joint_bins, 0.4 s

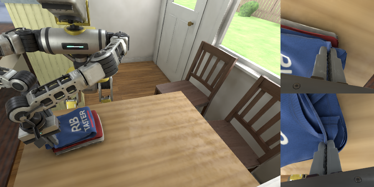R joints 94 46 -102 125 -92 72 -110, 346 -112 855, 1 16 -99, 16 -97 -16, 3. L joints 96 -12 -110 52 108 -87 -104, 472 -69 856, -8 14 -99, 25 -96 -15, 4. Torso joints 342. Base. Camera 833 164 1395, -75 19 -64, 17 98 9

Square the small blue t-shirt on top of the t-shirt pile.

126 128 127 127 125 127 128 2 126 127 127 126 127 129 128 15 128 128 128 128
